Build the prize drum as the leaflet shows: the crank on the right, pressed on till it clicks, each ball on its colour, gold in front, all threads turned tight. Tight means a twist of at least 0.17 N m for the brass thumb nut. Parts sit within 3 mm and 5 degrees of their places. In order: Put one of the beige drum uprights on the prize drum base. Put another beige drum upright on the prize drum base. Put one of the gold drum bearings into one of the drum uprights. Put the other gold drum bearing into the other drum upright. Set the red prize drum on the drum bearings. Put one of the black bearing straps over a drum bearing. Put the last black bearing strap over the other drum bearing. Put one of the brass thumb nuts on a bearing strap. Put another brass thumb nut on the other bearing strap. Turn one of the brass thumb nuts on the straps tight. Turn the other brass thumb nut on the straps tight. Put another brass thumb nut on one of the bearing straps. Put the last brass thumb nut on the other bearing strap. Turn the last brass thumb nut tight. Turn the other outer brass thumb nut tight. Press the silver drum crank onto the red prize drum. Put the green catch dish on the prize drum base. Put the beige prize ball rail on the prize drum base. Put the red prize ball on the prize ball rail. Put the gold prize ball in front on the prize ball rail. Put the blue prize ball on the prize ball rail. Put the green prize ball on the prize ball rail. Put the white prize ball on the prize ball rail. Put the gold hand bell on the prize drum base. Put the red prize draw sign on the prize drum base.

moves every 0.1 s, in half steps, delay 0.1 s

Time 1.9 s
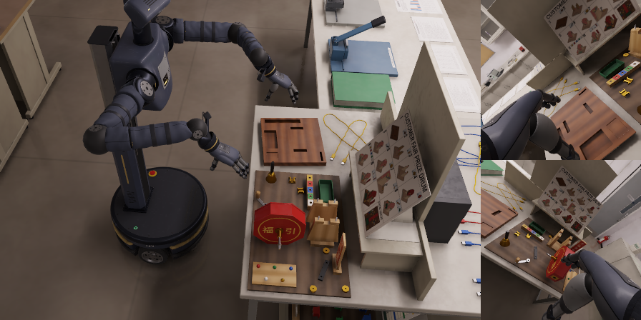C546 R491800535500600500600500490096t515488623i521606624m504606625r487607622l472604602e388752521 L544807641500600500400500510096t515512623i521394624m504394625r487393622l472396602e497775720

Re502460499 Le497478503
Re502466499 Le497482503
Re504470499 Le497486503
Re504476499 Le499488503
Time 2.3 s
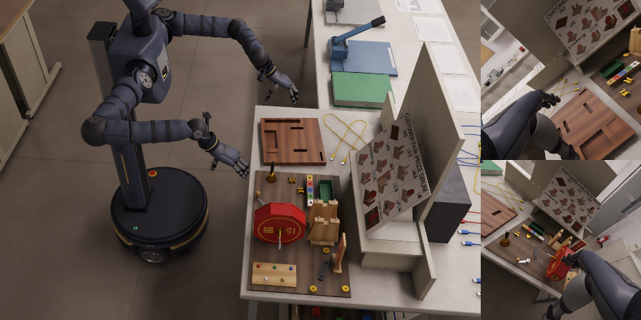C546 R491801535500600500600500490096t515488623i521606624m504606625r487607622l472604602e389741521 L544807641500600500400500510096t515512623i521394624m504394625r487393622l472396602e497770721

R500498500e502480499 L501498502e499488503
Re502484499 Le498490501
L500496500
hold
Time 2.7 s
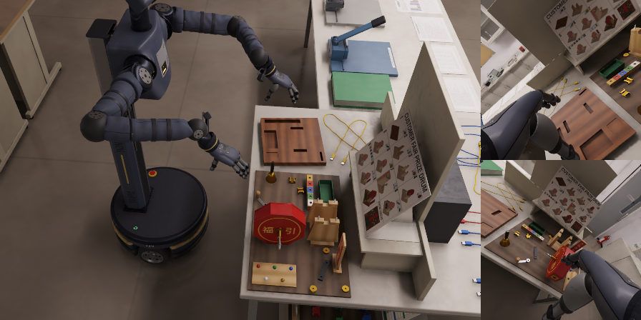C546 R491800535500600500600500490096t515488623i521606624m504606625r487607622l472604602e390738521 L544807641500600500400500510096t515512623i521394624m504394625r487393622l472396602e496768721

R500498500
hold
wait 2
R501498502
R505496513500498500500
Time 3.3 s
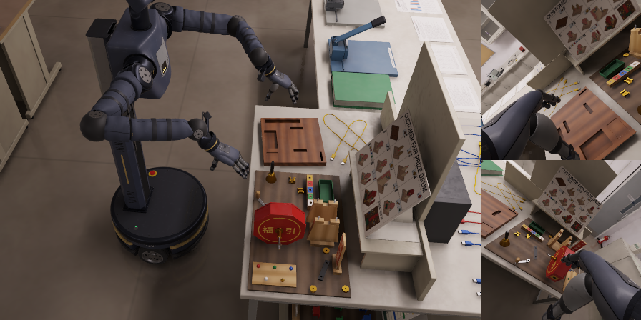C546 R491800535500600500600500490096t515488623i521606624m504606625r487607622l472604602e390738521 L544807641500600500400500510096t515512623i521394624m504394625r487393622l472396602e496768721

R510492533503494501500
R518484553503490503500
R523476573503486503500
R522466583503484503500
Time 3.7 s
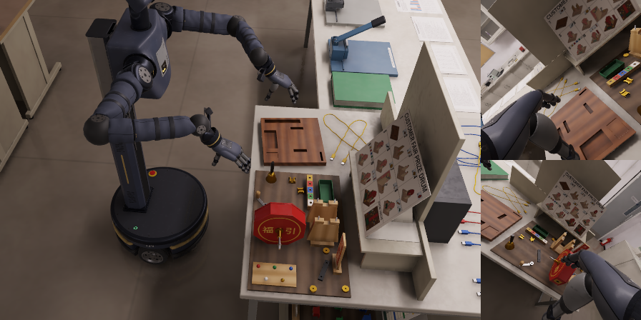C546 R494798541499600501600501494096t515488623i521606624m504606625r487607622l472604602e393743519 L544807641500600500400500510096t515512623i521394624m504394625r487393622l472396602e496768721

R517454586501482502500e559572493
R509446582500482500500
R501444577499484498500
R496446563497488499500e573566512
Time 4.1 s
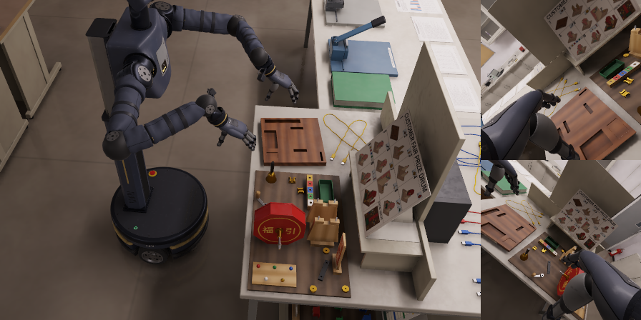C546 R497789560498600502600502507096t515488623i521606624m504606625r487607622l472604602e406758518 L544807641500600500400500510096t515512623i521394624m504394625r487393622l472396602e496768721

R492450548497490499500e567560514
R490462536499492498500e552544515 L500500500
R490472525499494498500e539530513
R494484513e525516510
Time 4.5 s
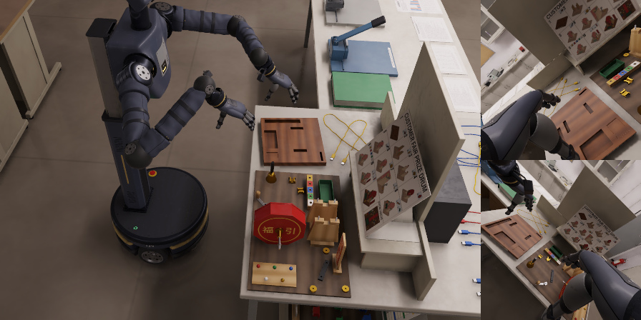C546 R496778571499600501599501515096t515488623i521606624m504606625r487607622l472604602e419770521 L544807641500600500400500510096t515512623i521394624m504394625r487393622l472396602e496768721

R497494503e510506503
R498498501
hold
hold
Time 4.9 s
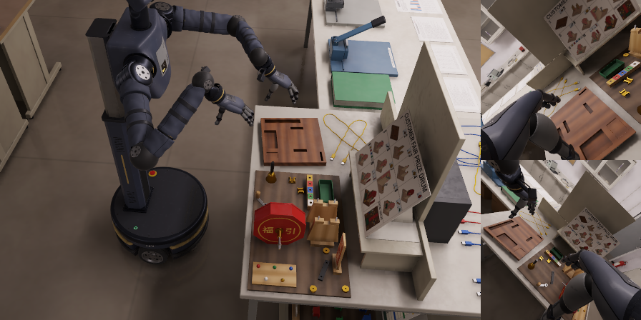C546 R495776572500600500599500516096t515488623i521606624m504606625r487607622l472604602e422772522 L544807641500600500400500510096t515512623i521394624m504394625r487393622l472396602e496768721

L493500509
L486500520
L483500528
L479500529
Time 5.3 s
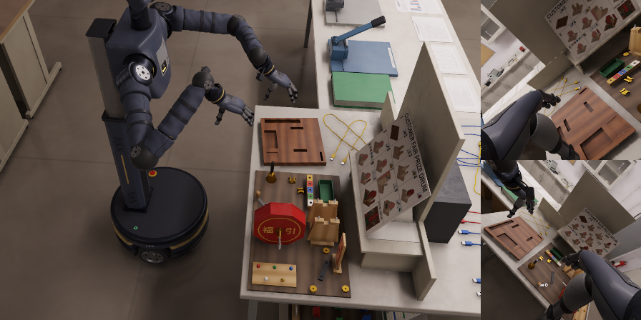C546 R495776572500600501599500516096t515488623i521606624m504606625r487607622l472604602e422772522 L543807643500600500400500510096t515512623i521394624m504394625r487393622l472396602e496768724

L482500526
L486498520
L492500512
hold
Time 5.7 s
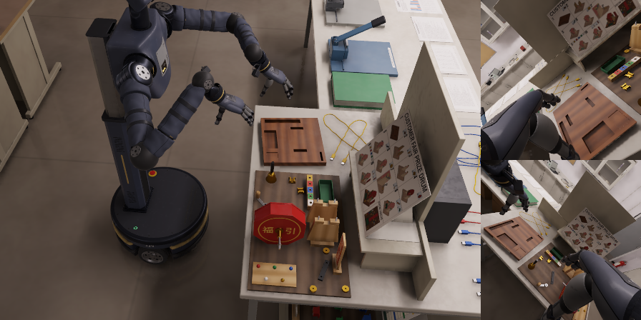C546 R495776573500600500599500516096t515488623i521606624m504606625r487607622l472604602e422772522 L539807649500600500400500510096t515512623i521394624m504394625r487393622l472396602e495769730

hold
hold
B497500497
B490500488
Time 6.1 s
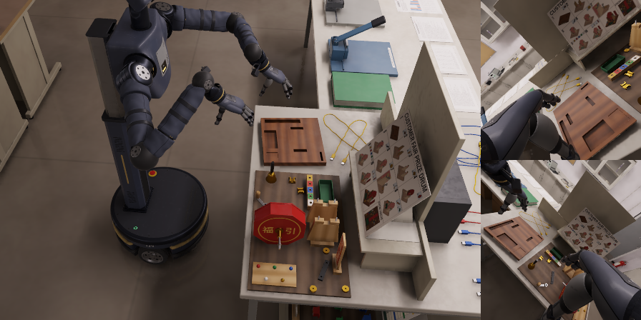C546 R495776572500600500599500516096t515488623i521606624m504606625r487607622l472604602e422772522 L539807649500600500400500510096t515512623i521394624m504394625r487393622l472396602e495769730

B479500475
R490496497499500498500 L490494497 B467501461
L488492496 B457502449
B450503441
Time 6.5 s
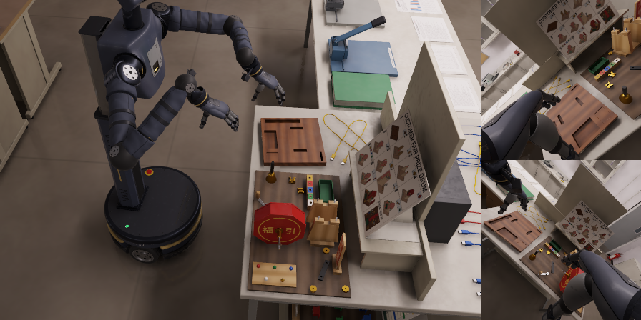C546 R476776565499600500600501508096t515488623i521606624m504606625r487607622l472604602e404772521 L527808637499600500402499519096t515512623i521394624m504394625r487393622l472396602e491769724

R494498500 B443503435
L501500502 B439504431
B436504427
R497498503 B436504427
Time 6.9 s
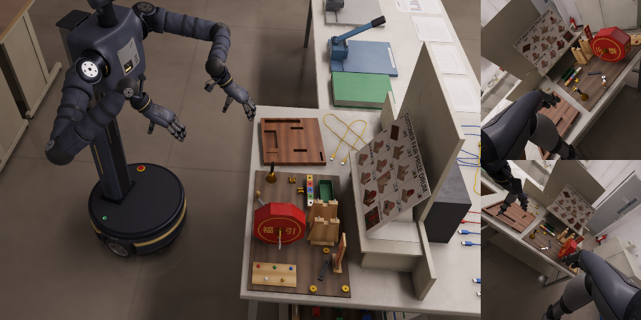C546 R430776554500600500599500487096t515488623i521606624m504606625r487607622l472604602e352772526 L494807615500600500408500539096t515512623i521394624m504394625r487393622l472396602e478769707

B438504429
B442504432
B447503440
L505502502 B455503450
